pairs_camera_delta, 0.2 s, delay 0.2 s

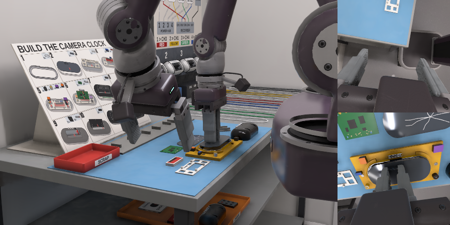R 108 58 1062, 5 98 18, 45 -18 88, 17. L -14 43 732, 22 76 61, 89 10 -44, 94. Base. Camera 1089, 0 -98 -20

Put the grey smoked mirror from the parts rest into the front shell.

R: position x=+1 y=+4 z=-1 rotation rx=-0.7 ry=+0.4 rz=-1.5 grip=-7 | base forward=+0 left=+0 turn_left=+0.0
